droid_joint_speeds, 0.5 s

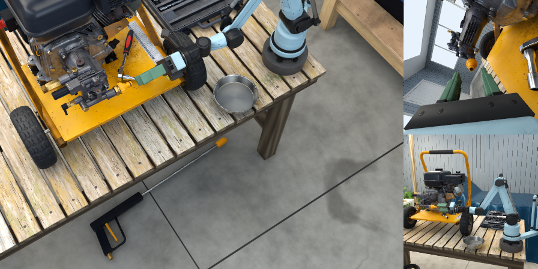R joints -38 22 147 90 9 145, 406 357 232, 69 73 0, 41 -39 -82, 47. Camera 100 1165 1459, 7 -48 -88, -98 -21 3

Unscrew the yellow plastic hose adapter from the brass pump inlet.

[-0.01, 0.10, -0.05, 0.05, -0.03, 0.15, 0.50]
